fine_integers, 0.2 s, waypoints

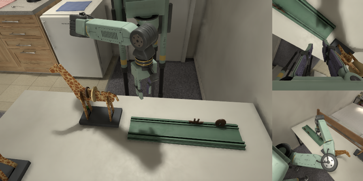R 615 -75 209, 0 -1 -100, 33 -94 1, 30. Base. Camera 1120 -151 704, -72 6 -69, 13 99 -5
61482,-7496,20933,30871,5305,-41,2999,0,0,0

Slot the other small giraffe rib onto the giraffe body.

62806,-2388,19799,30531,7463,22,3001,1,1,0
